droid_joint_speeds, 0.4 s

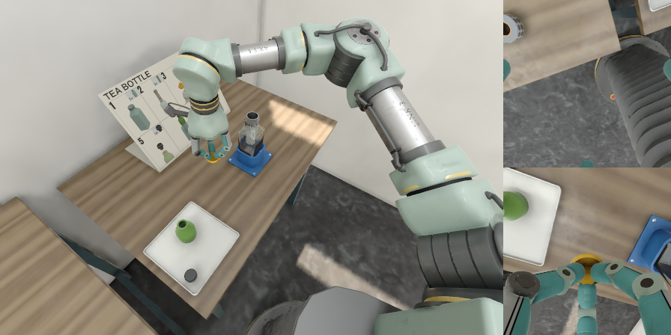R joints 115 50 -116 90 -105 101 -65, 526 -340 222, 0 0 -100, -35 -94 0, 8, tips 0 -11 146, 10 7 146, -11 6 146. L joints 109 35 -85 110 -113 124 -56, 431 140 310, 0 0 -100, 0 -100 0, 142, tips 0 82 147, 71 -41 147, -71 -41 147. Torso joints 339. Base. Camera 288 -21 682, 22 -56 -80, -91 -41 4

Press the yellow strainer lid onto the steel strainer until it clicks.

[0.26, 0.28, -0.21, -0.31, -0.07, 0.24, -0.83, 1.00, 0.000, 0.000, 0.000, 0.000, 0.000, 0.000, 0.000, 0.000, 0.000, 0.00, 0.00, 0.00, 0.00, 0.00, 0.00, 0.00, 0.00, 0.000, 0.000, 0.000, 0.000, 0.000, 0.000, 0.000, 0.000, 0.000, 0.000, 0.000, 0.000, 0.000]
